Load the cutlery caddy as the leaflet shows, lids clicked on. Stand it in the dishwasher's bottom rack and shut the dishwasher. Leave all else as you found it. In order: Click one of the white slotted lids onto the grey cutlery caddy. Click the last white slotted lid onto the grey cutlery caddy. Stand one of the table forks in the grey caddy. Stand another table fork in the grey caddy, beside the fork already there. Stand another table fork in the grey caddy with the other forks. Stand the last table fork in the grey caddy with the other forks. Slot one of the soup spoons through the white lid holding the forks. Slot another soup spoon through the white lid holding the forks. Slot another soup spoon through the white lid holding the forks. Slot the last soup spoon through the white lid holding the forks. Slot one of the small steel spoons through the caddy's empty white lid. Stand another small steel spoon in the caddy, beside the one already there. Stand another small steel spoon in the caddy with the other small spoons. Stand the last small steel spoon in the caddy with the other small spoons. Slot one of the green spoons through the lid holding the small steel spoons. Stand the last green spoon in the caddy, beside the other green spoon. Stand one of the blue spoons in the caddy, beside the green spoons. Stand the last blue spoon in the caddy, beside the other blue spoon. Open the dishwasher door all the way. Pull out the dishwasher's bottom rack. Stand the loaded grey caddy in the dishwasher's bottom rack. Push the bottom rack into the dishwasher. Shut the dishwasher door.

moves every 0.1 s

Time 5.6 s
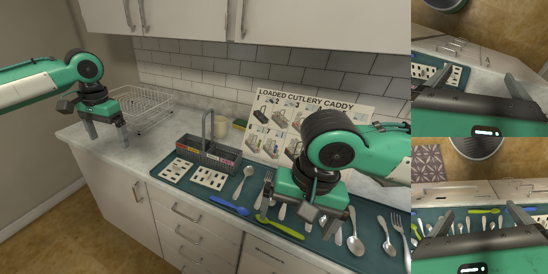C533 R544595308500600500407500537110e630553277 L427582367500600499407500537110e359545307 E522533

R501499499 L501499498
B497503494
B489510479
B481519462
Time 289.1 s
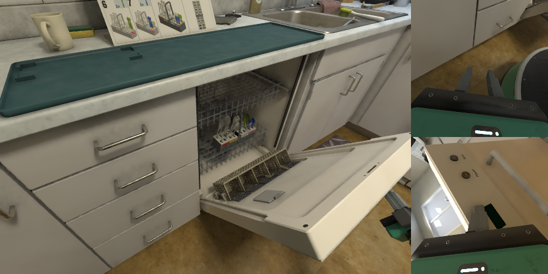C541 R628617334506504600450586500000e620620185 L389677244515567573598500480031e336561222 E497541

R475452548e494548562
R472456549502500501500
R469459548502500501500
R468461549502500501500
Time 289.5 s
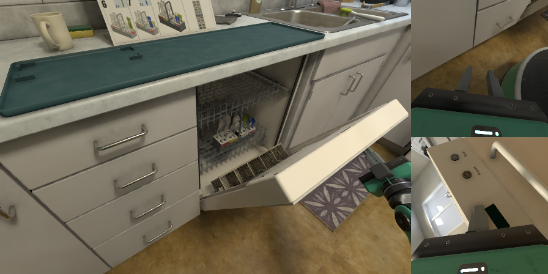C541 R616598355507502600449586502000e618638214 L389677244515567573598500480031e336561222 E497541

R467463549502500501500
R467466549
R466469549
R466471550e483501575
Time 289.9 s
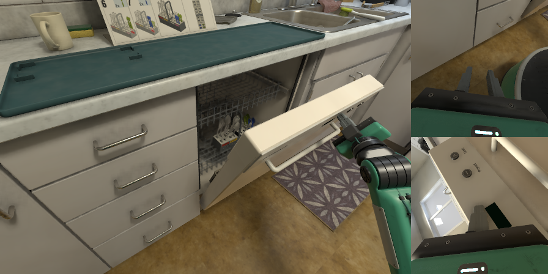C541 R602585375507501600448585503000e613644248 L389677244515567573598500480031e336561222 E497541

R467475547e479498567
R469478544e478495559
R471483540e478493550
R473486538e478493543
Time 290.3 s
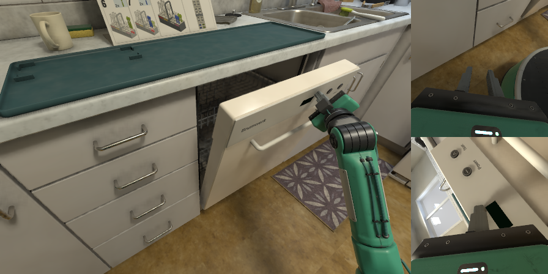C541 R591578392507501600448586503000e604642274 L389677244515567573598500480031e336561221 E497541

R474488537e477492540
R474489536e477491537
R477491532e479491530
R481493526e483492523
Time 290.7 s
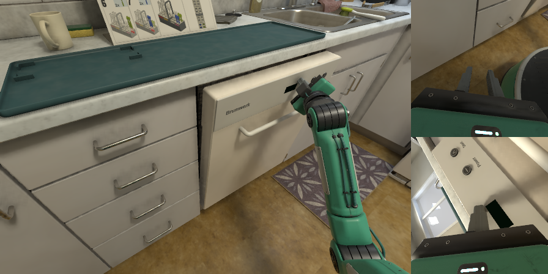C541 R580573408507501600448586503000e594638290 L389677244515567573598500480031e336561221 E497541

R485495521e486494517
R487496518e487495514
R488497517
R488498516
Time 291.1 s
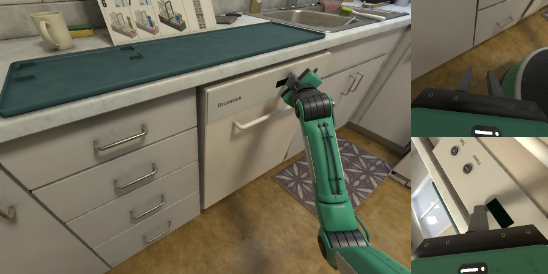C541 R575571417507500600448586503000e589636297 L389677244515567573598500480031e336561221 E497541

R491499513
R495500509
R498500504
hold
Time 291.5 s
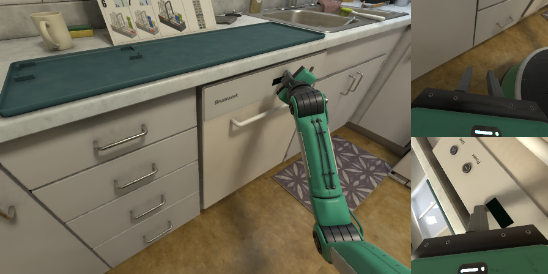C541 R572571420507500600448585503000e586634300 L389677244515567573598500480031e336561222 E497541

hold
R505500495
R510500486500499501520
R515500471
R517499458501500500540
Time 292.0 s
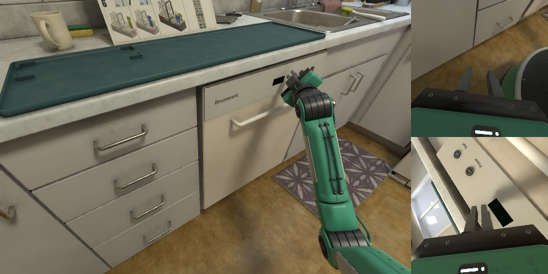C541 R576571413506500600448585503019e590636295 L389677244515567573598500480031e336561221 E497541

R516500452501500500533
R513500450500500500540e516514468
R511500454
R510499462
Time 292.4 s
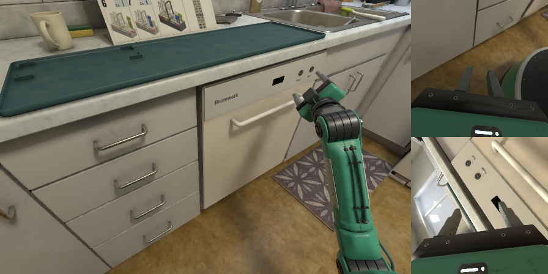C541 R581571393506500600448585503079e598642282 L389677244515567573598500480031e336561221 E497541

R508499473
R505500483
R503500492
hold
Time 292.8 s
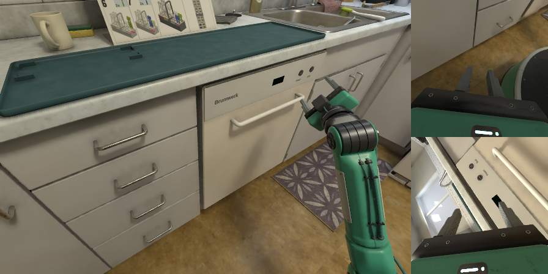C541 R583571385506500600448585503079e601643276 L389677244515567573598500480031e336561221 E497541

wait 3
R501500499
R501501499
hold
hold
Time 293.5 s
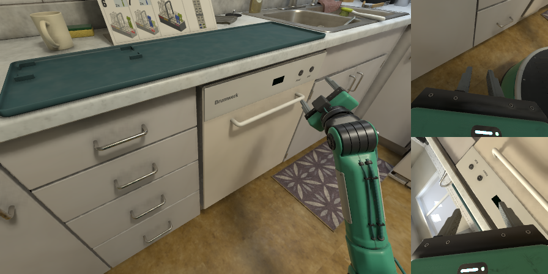C541 R583571385506500600448585503079e601643276 L389677244515567573598500480031e336561221 E497541

hold
hold
hold
hold
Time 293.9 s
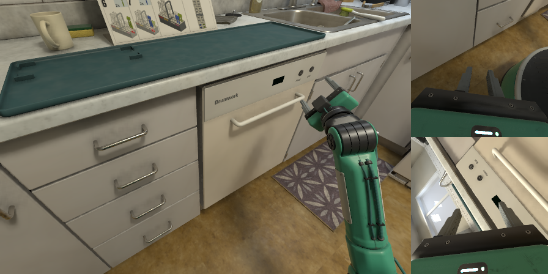C541 R583571385506500600448585503079e601643276 L389677244515567573598500480031e336561221 E497541

hold
hold
hold
hold
